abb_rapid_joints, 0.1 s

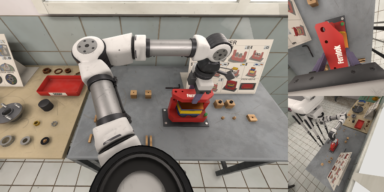R joints -27 102 82 120 75 91 0, 580 -235 170, 0 0 -100, -100 6 0, 58. Torso joints 669. Base. Head -3 52. Camera 246 -4 603, 62 -3 -79, -5 -100 0
MoveAbsJ [-26.7,102.4,82.2,119.6,75.4,90.7,-0.2], vmax, fine, tool0;
g_MoveTo 57.9;
Set_torso [669.0];
Set_base [0.0,0.0,0.0];
Set_head [-2.9,51.9];

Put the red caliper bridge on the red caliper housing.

MoveAbsJ [-26.8,102.3,82.3,120.4,75.6,90.4,-0.8], vmax, fine, tool0;
g_MoveTo 45.3;
Set_base [-0.1,0.0,0.0];
